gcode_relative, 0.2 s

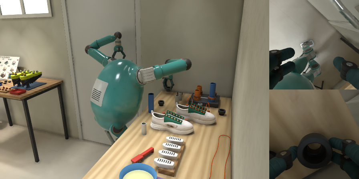R 501 -26 64, 0 0 -100, 3 100 0, 42, tips 0 -30 145, 12 30 147, -12 28 147. L 220 360 307, -1 1 -100, 92 -38 -1, 57, tips 0 37 145, 12 -37 146, -12 -36 146. Base. Camera -881 -1362 710, 56 76 -32, 80 -60 -3

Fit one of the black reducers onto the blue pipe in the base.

T1 G91 G1 X6.5 Y-39.4 Z21.2 A0.0 B0.0 C-2.1 S26.5
T1 M100 (index) 0.0 -1.2 -0.9
T1 M100 (middle) 0.0 -1.1 0.0
T2 G91 G1 X0.0 Y0.0 Z0.0 A0.0 B0.0 C0.0 S57.5
